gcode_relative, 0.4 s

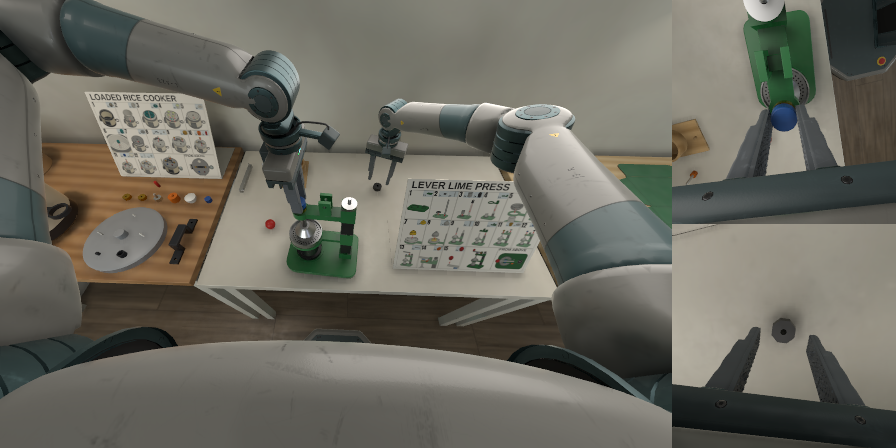R 740 -139 65, 0 0 -100, 34 94 0, 59. L 449 105 280, 0 -1 -100, -100 9 0, 31. Base. Camera 124 3 703, 53 2 -85, 4 -100 0

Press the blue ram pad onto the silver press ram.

T1 G91 G1 X0.3 Y0.0 Z-0.3
T2 G91 G1 X0.6 Y-0.5 Z15.0 A0.0 B0.0 C0.0 S20.8
